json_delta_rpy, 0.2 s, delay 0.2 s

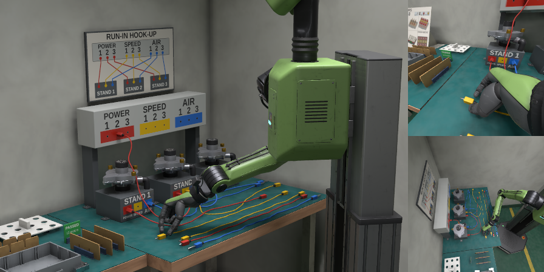R 380 -342 24, 40 35 -85, 65 -76 -1, 10, tips 15 29 125, 16 64 125, 6 44 74, -10 40 66. Base. Camera 498 1561 733, -12 -97 -21, -99 13 -1

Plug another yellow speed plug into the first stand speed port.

{"arm": {"position": {"x": 0.9, "y": 0.5, "z": -2.2}, "grip": 0.09}}
